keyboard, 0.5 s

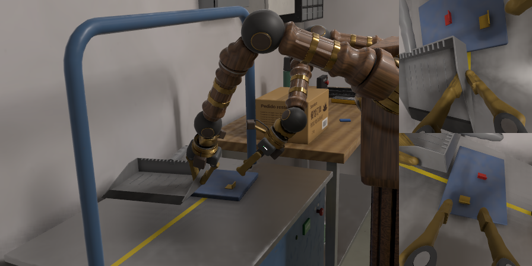R 116 491 1400, -65 72 26, 38 1 92, 54. L -23 487 1307, -14 87 47, 93 28 -24, 3. Camera 581, -1 26 97, 100 5 0

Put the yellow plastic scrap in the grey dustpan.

R> a27 f33 w11 L> x3
